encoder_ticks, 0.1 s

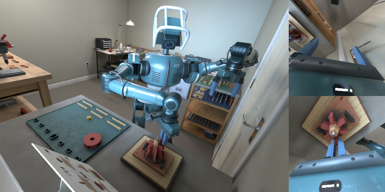R joints 90 22 -90 82 -89 91 131, 511 -77 121, -1 -1 -100, -94 -33 1, 9. L joints 133 49 -106 105 -59 99 -125, 399 219 320, 0 0 -100, 0 100 0, 110. Torso joints 369. Base. Camera 944 -261 575, -88 15 -46, 11 99 10
3077,2297,1027,2980,1030,3083,3536,9,3557,2604,844,3241,1374,3180,623,110,369,0,0,2048

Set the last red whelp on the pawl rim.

3075,2298,1026,2980,1028,3081,3535,0,3556,2604,844,3241,1374,3180,623,110,369,0,0,2048
